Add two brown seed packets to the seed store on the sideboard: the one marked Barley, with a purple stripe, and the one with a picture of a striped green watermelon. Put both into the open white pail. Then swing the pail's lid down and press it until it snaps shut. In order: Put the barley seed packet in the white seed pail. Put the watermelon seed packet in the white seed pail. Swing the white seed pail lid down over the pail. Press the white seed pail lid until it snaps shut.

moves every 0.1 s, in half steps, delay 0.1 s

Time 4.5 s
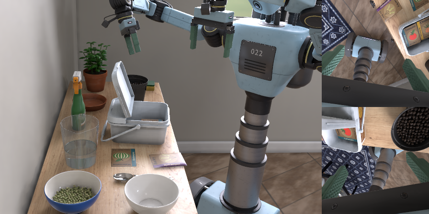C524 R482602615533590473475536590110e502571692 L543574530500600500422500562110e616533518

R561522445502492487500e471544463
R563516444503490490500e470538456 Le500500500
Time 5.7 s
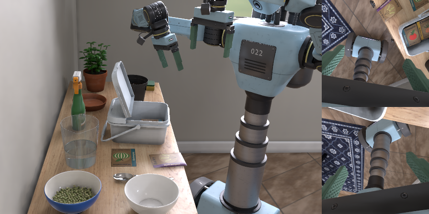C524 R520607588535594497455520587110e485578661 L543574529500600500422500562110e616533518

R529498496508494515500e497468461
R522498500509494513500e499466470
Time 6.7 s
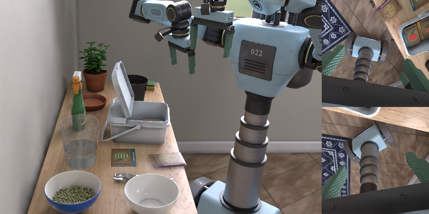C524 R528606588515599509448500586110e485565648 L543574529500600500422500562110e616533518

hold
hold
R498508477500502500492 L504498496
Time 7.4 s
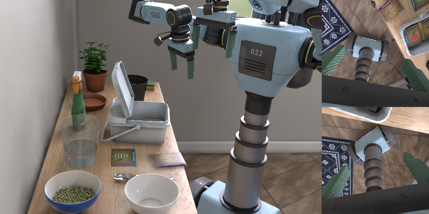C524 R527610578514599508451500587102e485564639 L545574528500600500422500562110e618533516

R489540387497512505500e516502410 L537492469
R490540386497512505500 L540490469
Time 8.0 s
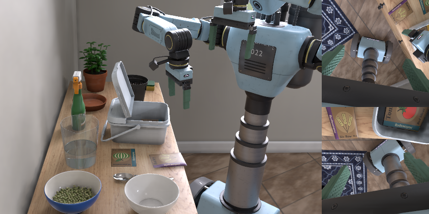C524 R523623541509599505462499592102e492568608 L558571518500600500422500562110e630532509

R487566400496514507500 L529492477
R485582423494514508500 L521494484
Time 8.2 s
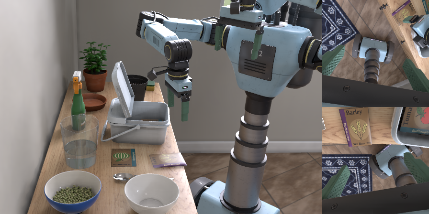C524 R522629529507600504466498594102e496571598 L561570515500600500422500562110e634532508

R484596452494514508500 L512498490
R487604478495512506500 L504498497
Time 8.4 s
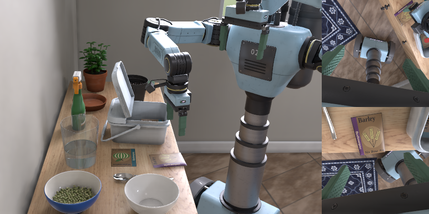C524 R521638520504600503471499596102e501576591 L564570513500600500422500562110e636532507

R490600493497508505500
R494578499498504504500e506530496 L500500500
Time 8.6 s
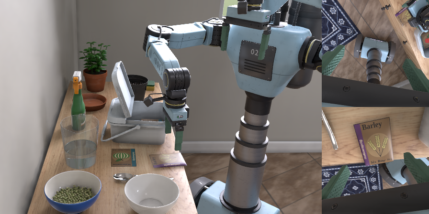C524 R519649518502600501475499597102e502582589 L565570512500600500422500562110e637532507

R498550499e504518496
R500524500497502501500
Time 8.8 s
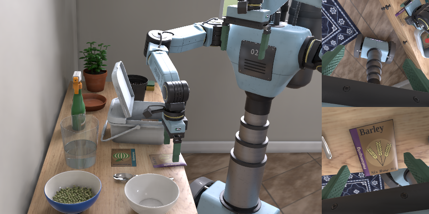C524 R518658517501600501477499597102e503586588 L565569512500600500422500562110e637532506

hold
hold
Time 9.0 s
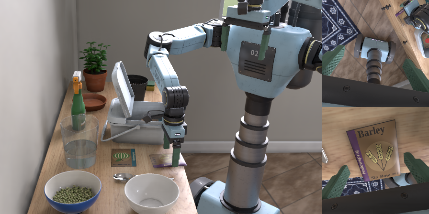C524 R519662517501600500478500597102e504588588 L565570512500600500422500562110e637533507

hold
hold
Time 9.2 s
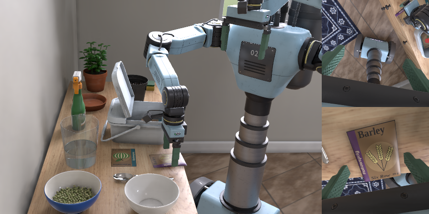C524 R518661517500600500478500598102e503587588 L565569512500600500422500562110e637533507

R496504500
R492506503
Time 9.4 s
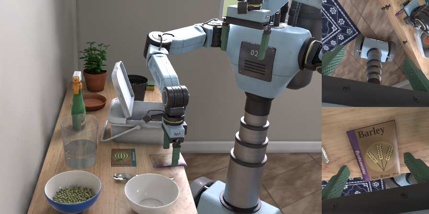C524 R518662517500600500478500598102e503587588 L565569512500600500422500562110e637533507

R492506503
R492506503500502500500
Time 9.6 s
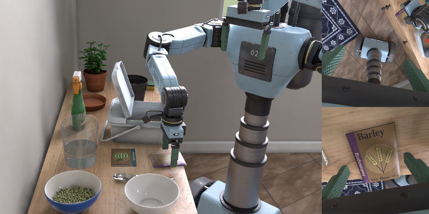C524 R517662518500600500478500598102e503588588 L565570512500600500422500562110e637533507

R495508502
R497510501
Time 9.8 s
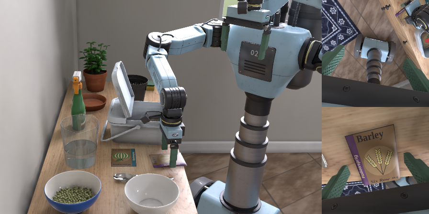C524 R517663518500600500479500598102e503588589 L565570512500600500422500562110e637533507

R500512500
R500512500
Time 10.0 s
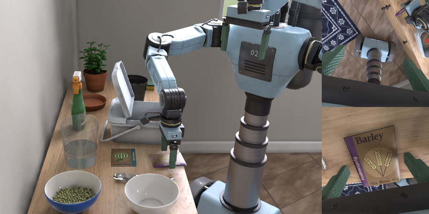C524 R516664518500600500479500598102e503589589 L565570512500600500422500562110e637533507

R500510500
R500510500
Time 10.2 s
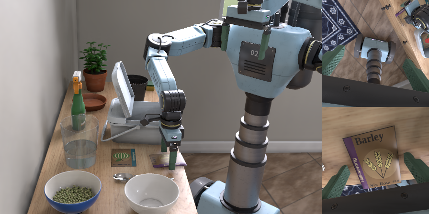C524 R516665518500600500479500598102e503589588 L565570512500600500422500562110e637533507

R502512501
R500512500
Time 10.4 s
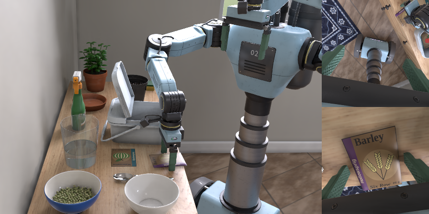C524 R516666518500600500479500598102e503590588 L565569512500600500422500562110e637533507

R500500500
hold
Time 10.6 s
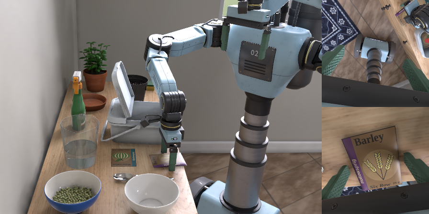C524 R516666518500600500479500598102e503590588 L565569512500600500422500562110e637533507

hold
hold
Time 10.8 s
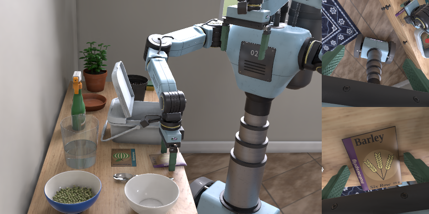C524 R516666518500600500479500598102e503590588 L565570512500600500422500562110e637533507

hold
hold
R500502500500500500477
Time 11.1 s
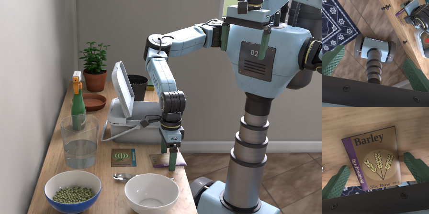C524 R516666518500600500479500598102e503590588 L565569512500600500422500562110e637533507

hold
R500502500502500501500
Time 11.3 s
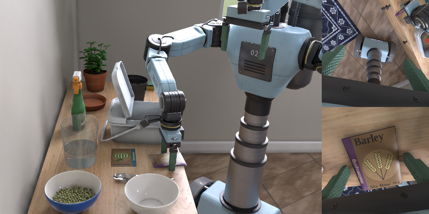C524 R516666518500600500479500598094e503590588 L565569512500600500422500562110e637533507

hold
hold
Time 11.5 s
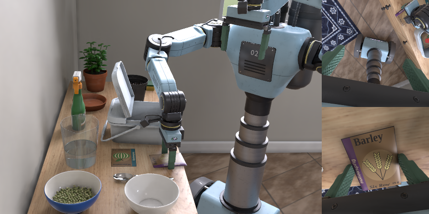C524 R516666518500600500479500598082e503590588 L565569512500600500422500562110e637533507

R503488499500500500496
R504468497
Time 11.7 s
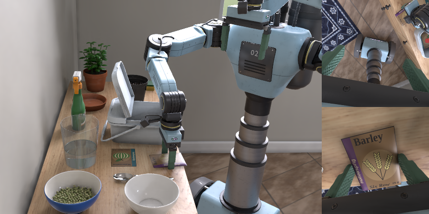C524 R516666518500600500479500598081e504590588 L565569512500600500422500562110e637533507

R498438499500502500500
R492414503500504500500
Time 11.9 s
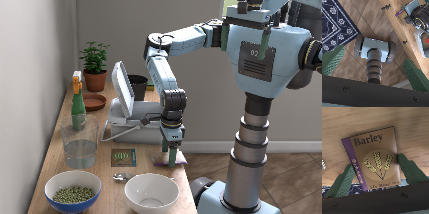C524 R517663518500600500479500598081e503588588 L565570512500600500422500562110e637533507

R481402511500506500500
R475400523500508500500
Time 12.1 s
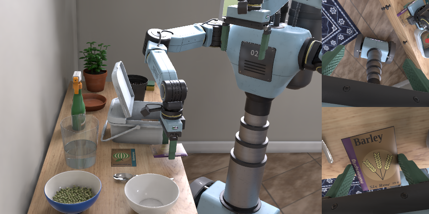C524 R516654518500600500480500598081e502583590 L565570512500600500422500562110e637533507

R472410547500510500500
R472430569503512499500
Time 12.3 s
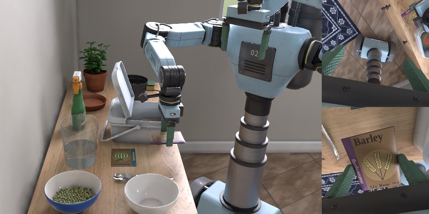C524 R513643520500600499483500599081e499578593 L565570512500600500422500562110e637533507

R476460589503514499500
R479488601503514499500
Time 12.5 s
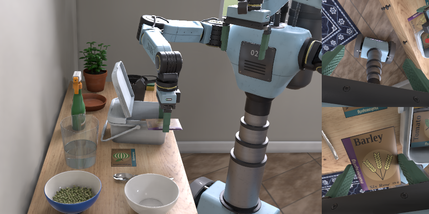C524 R510634528500600500487500599081e495573601 L565570512500600500422500562110e637533507

R481504602501512498500e462492595
R479508597500510500500
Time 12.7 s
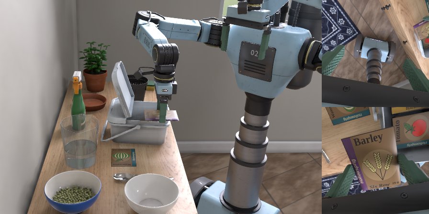C524 R508633539500600500493500600081e490572611 L565570512500600500422500562110e637533507

R479512588502508501500
R479512574
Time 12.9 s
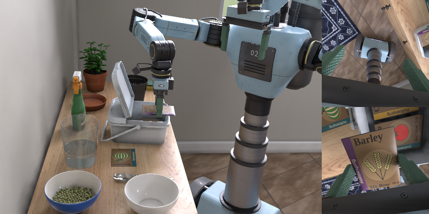C524 R506634549500600499497501600081e486571621 L565570512500600500422500562110e637533507

R483510556501502498500
R488508537501502498500
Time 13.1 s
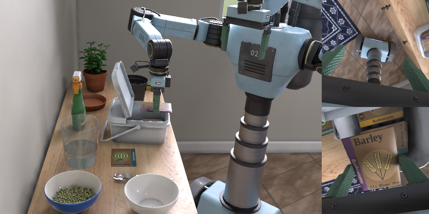C524 R504635558499600500498500600081e485572629 L565569512500600500422500562110e637533507

R495506520
hold
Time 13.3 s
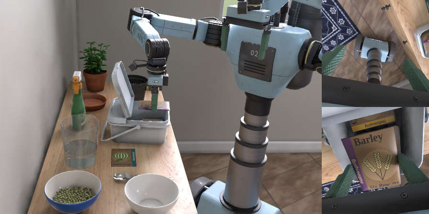C524 R502636562500600500499500600081e484573634 L565569512500600500422500562110e637533507

hold
hold
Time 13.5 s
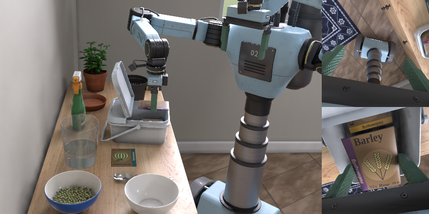C524 R502636563500600500499500600081e484573635 L565570512500600500422500562110e637533507

R493504501
R487512503500498500500
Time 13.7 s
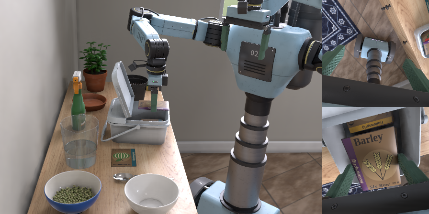C524 R502636563500600500499500600081e484573635 L565569512500600500422500562110e637533507

R485530504
R486546502500498500500
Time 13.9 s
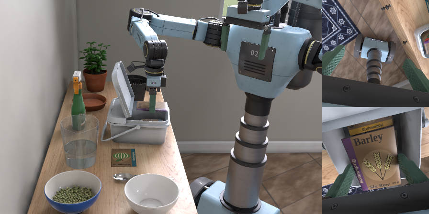C524 R500638564500600500498500600081e484574635 L565569512500600500422500562110e637533507

R490556502
R496558500
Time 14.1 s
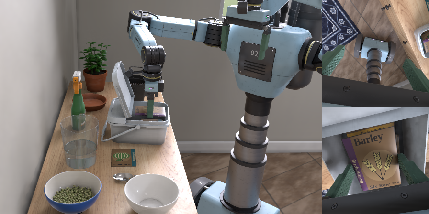C524 R499644564500600501498499600081e483576635 L565570512500600500422500562110e637533507

R498554499
R498544499e500510496
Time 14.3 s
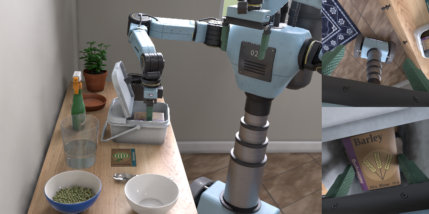C524 R498650564500600501498499600081e483579635 L565569512500600500422500562110e637533507

R499528502
R500514500
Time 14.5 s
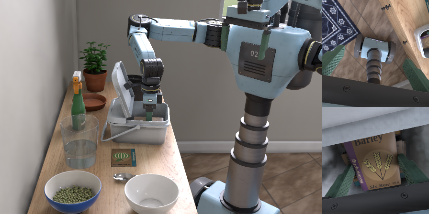C524 R498655564500600501498499600081e483580634 L565570512500600500422500562110e636533507

R500506500
hold
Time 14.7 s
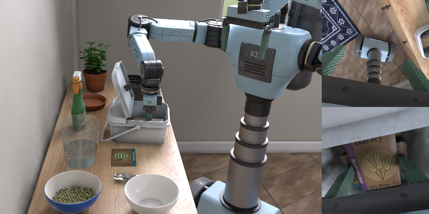C524 R498656564500600501498499600081e483581634 L565569512500600500422500562110e636534507

hold
hold
R502500501500500500521
